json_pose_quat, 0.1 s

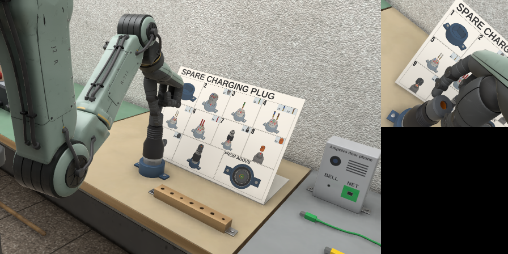R 521 24 175, 0 0 -100, 99 -16 0, 8, tips 2 37 149, 38 74 151, 8 54 84, -13 51 74. Camera -284 -412 504, 86 36 -36, 42 -90 12
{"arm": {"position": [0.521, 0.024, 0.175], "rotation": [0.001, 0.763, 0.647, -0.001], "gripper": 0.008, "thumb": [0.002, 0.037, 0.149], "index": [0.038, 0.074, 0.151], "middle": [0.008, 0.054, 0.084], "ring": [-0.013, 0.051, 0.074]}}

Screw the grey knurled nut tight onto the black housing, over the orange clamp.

{"arm": {"position": [0.521, 0.023, 0.175], "gripper": 0.006, "thumb": [0.014, 0.037, 0.147], "index": [0.029, 0.072, 0.149], "middle": [0.008, 0.054, 0.083], "ring": [-0.013, 0.051, 0.073]}}
